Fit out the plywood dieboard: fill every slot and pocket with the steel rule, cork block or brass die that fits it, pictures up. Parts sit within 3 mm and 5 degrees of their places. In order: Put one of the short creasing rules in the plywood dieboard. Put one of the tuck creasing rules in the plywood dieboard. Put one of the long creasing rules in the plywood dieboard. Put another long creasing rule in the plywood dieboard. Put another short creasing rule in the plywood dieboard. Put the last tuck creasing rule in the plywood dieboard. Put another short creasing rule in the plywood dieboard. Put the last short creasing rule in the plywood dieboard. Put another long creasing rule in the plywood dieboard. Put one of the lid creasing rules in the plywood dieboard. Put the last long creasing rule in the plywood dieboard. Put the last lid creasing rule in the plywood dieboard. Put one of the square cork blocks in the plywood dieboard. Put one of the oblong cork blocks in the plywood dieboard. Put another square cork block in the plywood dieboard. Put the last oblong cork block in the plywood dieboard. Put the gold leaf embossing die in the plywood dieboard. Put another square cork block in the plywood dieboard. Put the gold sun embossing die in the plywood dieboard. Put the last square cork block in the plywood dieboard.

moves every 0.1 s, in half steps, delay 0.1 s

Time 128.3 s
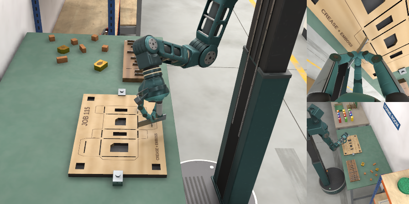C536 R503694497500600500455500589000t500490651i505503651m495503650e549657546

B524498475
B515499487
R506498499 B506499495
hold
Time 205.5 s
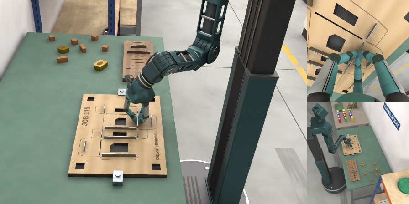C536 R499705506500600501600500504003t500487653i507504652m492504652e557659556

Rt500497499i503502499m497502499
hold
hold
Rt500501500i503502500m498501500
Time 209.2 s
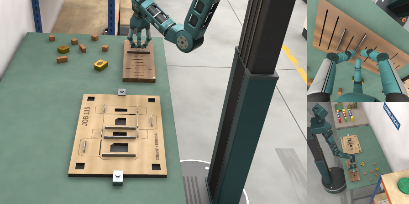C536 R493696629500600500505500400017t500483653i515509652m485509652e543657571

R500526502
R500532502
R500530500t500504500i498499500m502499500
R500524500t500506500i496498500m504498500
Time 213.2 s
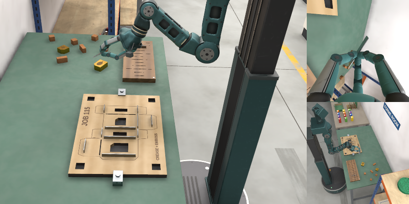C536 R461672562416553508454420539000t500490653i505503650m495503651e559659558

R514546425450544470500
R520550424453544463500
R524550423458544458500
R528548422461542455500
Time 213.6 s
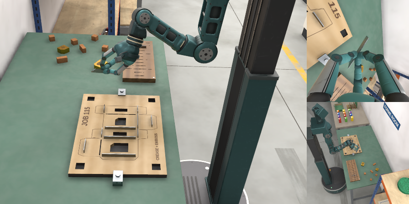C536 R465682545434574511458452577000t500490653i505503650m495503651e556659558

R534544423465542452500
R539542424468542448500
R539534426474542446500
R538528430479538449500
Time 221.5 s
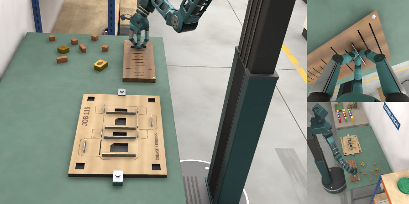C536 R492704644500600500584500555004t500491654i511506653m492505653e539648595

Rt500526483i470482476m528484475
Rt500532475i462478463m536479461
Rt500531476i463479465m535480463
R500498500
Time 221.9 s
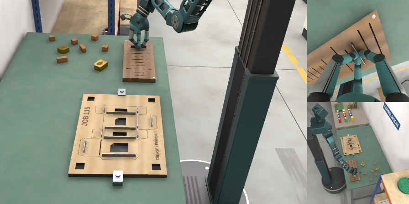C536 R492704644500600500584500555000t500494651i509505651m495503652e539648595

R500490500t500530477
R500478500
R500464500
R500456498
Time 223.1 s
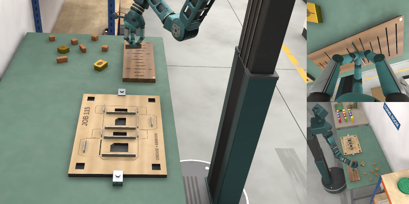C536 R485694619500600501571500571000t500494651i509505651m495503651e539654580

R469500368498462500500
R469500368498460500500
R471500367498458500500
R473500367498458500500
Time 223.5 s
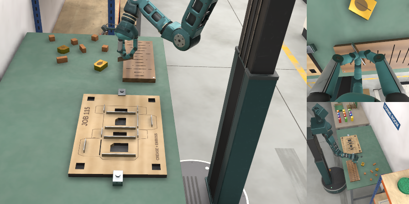C536 R479694590500600500548500588000t500494651i509505651m495503651e540656570

R475500366498458500500
R477500366498456500500
R479500365498456500500
R479500365498458500500
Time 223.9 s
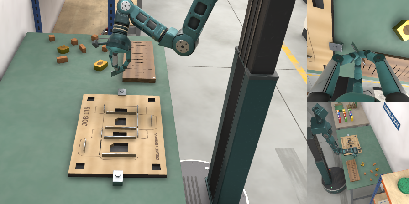C536 R474694562500600501518500598000t500494651i509505651m495503651e537656563

R481500365498460500500
R483500365498460500500
R484500364498462500500
R486500364498464500500
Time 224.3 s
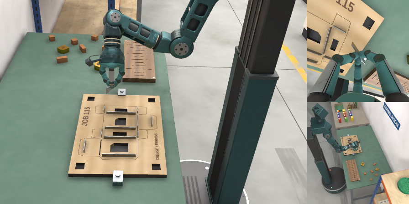C536 R471694537500600501492499600000t500494651i509505651m495503651e533655557

R490498363498466500500
R492498362498468500500
R492500362498470500500
R495504364498472500500
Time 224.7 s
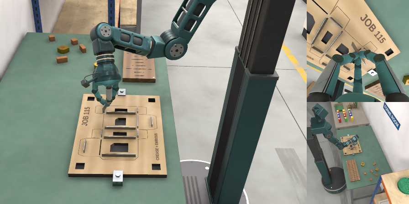C536 R469694504500600501465499594000t500494651i509505651m495503651e522649542

R496506370498476500500
R499508382498480500500
R500508406498484500500
R501508432498488500500
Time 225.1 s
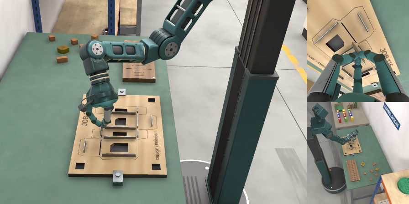C536 R470695478500600501449499586000t500494651i509505651m495503651e515641528

R499504459
R498502480498498500500
hold
hold
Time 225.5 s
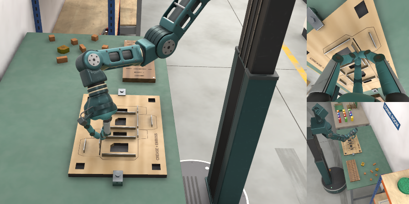C536 R470697470500600500446500584000t500494651i509505651m495503651e513638524

hold
R500512500494500501500
R500524500490498500500
R500528502492498500500
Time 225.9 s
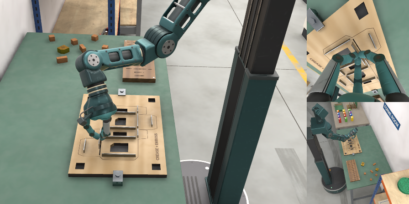C536 R470698470500600498445502584000t500494651i509505651m495503651e514639526

R500524502496500501500
R500520502
R501516504
R500516500506500501500
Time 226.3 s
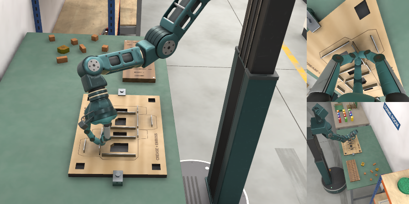C536 R470703470499600495445504583000t500494651i509505651m495503651e514639526

R502516498510500500500
R501510496508500500500
hold
R500500500
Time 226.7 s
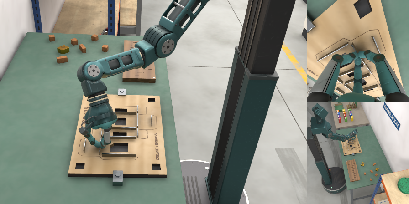C536 R470706470499600500445500584000t500494651i509505651m495503651e513637524

hold
Rt500524484i471483476m528484475
Rt500508495i489494493m511494493
R500498500t500499500i500500501m499500500
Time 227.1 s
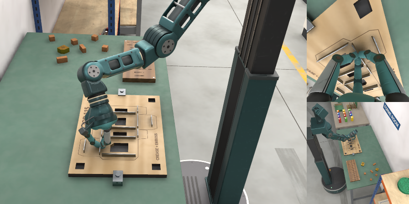C536 R470706470499600500445500584000t500494652i509505652m494503652e513637524

Rt500499500i501500500
Rt500499500i501500500m499501500
Rt500498499i501500498m499501499
Rt500495500i503502499m496503500
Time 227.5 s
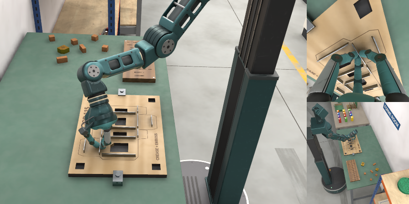C536 R470706470499600500445500584004t500491652i512507653m492505652e513637524

Rt500494500i504502499m495503500
Ri504502500
Ri501501500
Ri498499501
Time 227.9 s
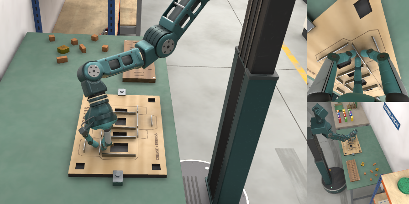C536 R470706470499600500445500584014t500486652i515509652m488507652e513637524

Ri498499501
R500496500
R500488500
R500478500
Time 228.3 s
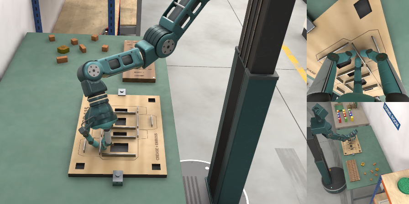C536 R470704470499600500445500584013t500485652i514508653m487507652e513637524

R500466502
R500456502500500498500t500496500i502501500m497502500
R497462507t500491500i507504500m492505500
R496472517500502498500t500486500i512507500m488507500
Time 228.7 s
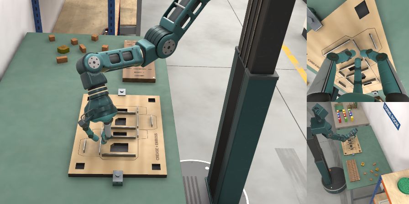C536 R470697471500600499445500584019t500482652i515509653m485509652e513638525

R489482543500508500500t500483500i515509500m485509500
R481488572500514500500t500484500i515508500m486508500
R475494602502520500500m490506500
R473496621502526500500
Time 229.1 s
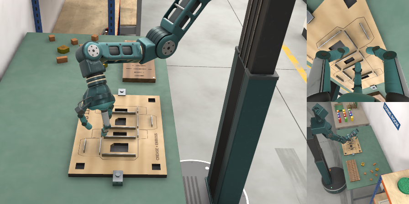C536 R466694485500600499453500588056t500462652i531518653m469518652e515643533

R473498629500528500500
R474500633500530500500
R476502632502530500500
R478502632502532500500
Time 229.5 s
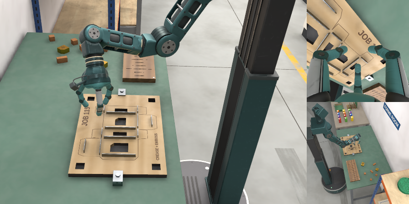C536 R460694513500600499474501596061t500461652i534519653m467519652e518648547

R478500632502532500500
R480500633502534500500
R482500633502534500500
R484500633502534500500
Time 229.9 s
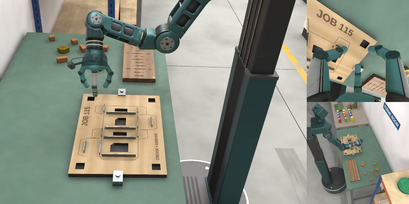C536 R456694541500600499498501600061t500461652i534519653m467519652e520650558

R484500633502534500500
R486500632502534500500
R488502634500534500500
R490506633500532502500
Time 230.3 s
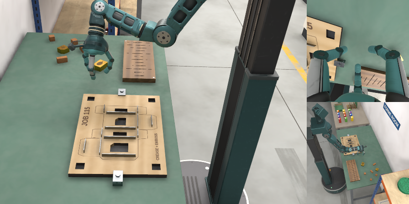C536 R453694569500600499523501597061t500461652i534519653m467519652e519649569

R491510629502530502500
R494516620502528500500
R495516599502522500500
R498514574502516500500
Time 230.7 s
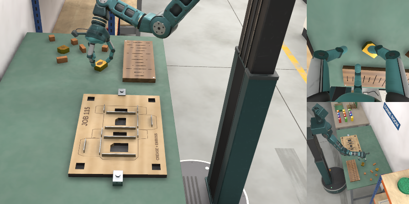C536 R452696592500600499541501591061t500461652i534519653m467519652e518646578

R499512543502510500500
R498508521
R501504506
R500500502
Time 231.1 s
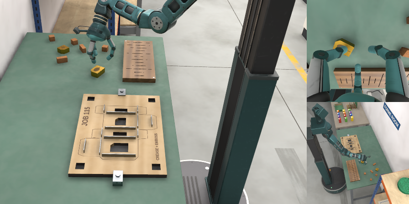C536 R451699601500600500546500589061t500461652i534519653m467519652e516643583

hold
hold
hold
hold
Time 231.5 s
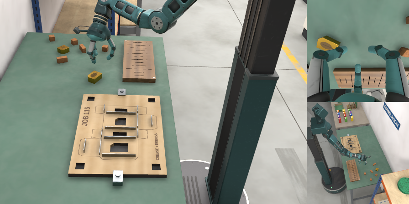C536 R451698601500600500546500589061t500461652i534519653m467519652e516643583

R501488504500506500500t500504500i496498500m503498500
R501476512500512500500t500509500m508495500
R503476530500528500500t500509500i495497500m505497500
R502482549500544500500t500504500i496497500m504498500
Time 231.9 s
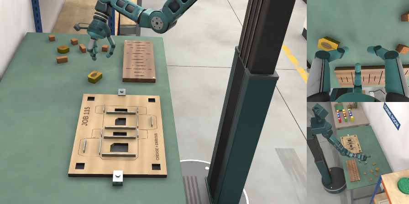C536 R451695604500600500555500584049t500468652i530517653m472516652e517644584

R503490569500562500500t500503500i496497500m503498500
R504496583500574502500i497498499m503498499
R505502589500578502500t500510497i488493495m512493495
R506506591500578500500t500501499i497498499m502499499
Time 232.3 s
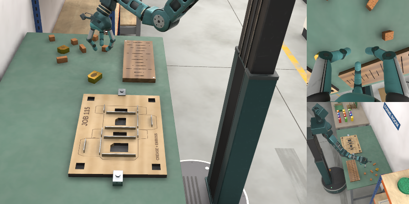C536 R452694620500600499589501546038t500473652i524514651m477514651e520643588

R503510589502578500500t500507498i490494497m509495497
R504514583502572500500t500495502i505503503m495503503
R502518567502560500500
R503516551502544500500
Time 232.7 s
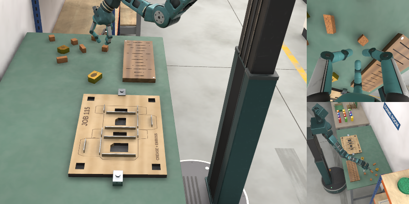C536 R453697638500600499600500496036t500473652i522513652m478513651e520641593

R501512531502526502500
R501508514502514502500
R501504504
R500502500
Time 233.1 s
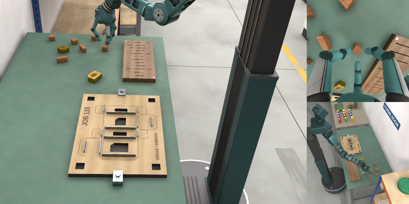C536 R453698642499600500598501483041t500471652i525514653m475514652e519640594

hold
hold
R498512500
R498524500500502500500
R498530498
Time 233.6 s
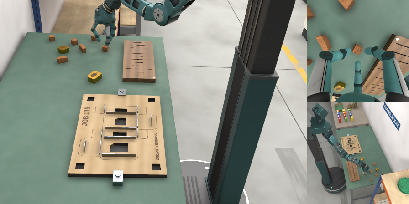C536 R453700642500600500598500483041t500471652i525514653m475514652e519640594

R498530500t500502500i497498500m502499500
R500524500t500505500i495497500m504498500
R500516500
R500508500t500505500i495497500m504498500
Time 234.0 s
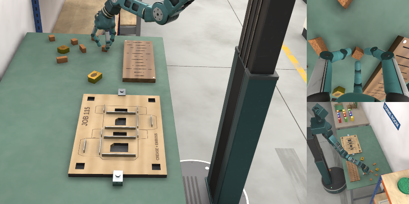C536 R453706642500600500598500482037t500473652i523513653m477514652e519640595

R500504500t500505500i495497500m504498500
Rt500505500i495497500m504498500
Rt500505500i500500499m500500499
Rt500502499i495497497m504498498
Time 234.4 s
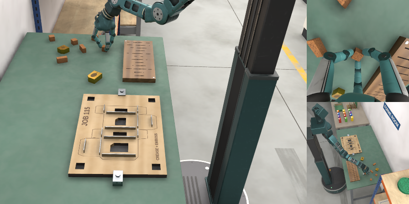C536 R453707642499600500598501482028t500479653i519511654m479512653e519640595

Rt500506497i489494495m510494496
Rt500508495i484491492m515491493
Rt500509496m515491493
R500498500
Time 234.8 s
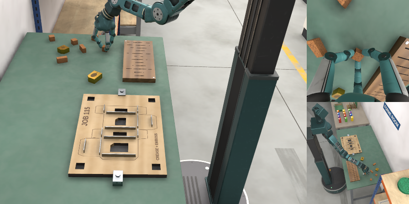C536 R453707642500600500598501482024t500482651i518510652m480511652e519640595

R500490500t500507497i485492493
R500478500i485492493m515492493
R500464500i485492493m515492493
R500458500
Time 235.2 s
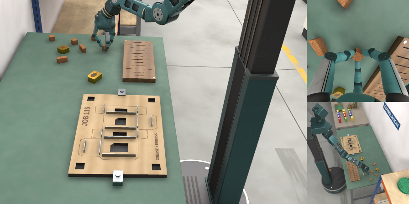C536 R453704642499600500598501482024t500482651i518510652m480511652e519640594

R500470498
hold
Ri485493493m515492493
Ri485493493m515492493
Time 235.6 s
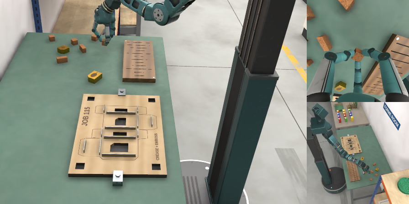C536 R453699642499600500598501482024t500482651i518510652m480511652e519640594

R500498502i485493493m515493493
R500488500i485493493m515493493e498488500
R500474500i485493493m516493493e498472500
R500462500i484493493m516493493e498460500
